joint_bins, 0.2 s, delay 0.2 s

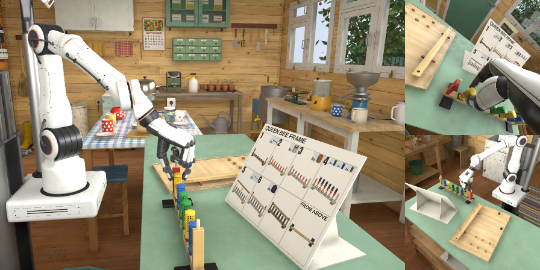R joints 42 -11 129 28 41 -76, 465 -232 120, 2 -2 -100, 100 -7 2, 7, tips 21 47 176, 22 87 178, 9 64 89, -14 61 80, -31 59 72. Torso joints 397. Base. Camera 386 -1229 486, 15 96 -23, 99 -15 1

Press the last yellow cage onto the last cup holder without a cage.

128 130 131 133 124 124 0 128 128 128 128 128 128 128 128 128 128 128 128 128 128 128 128 128 128 128
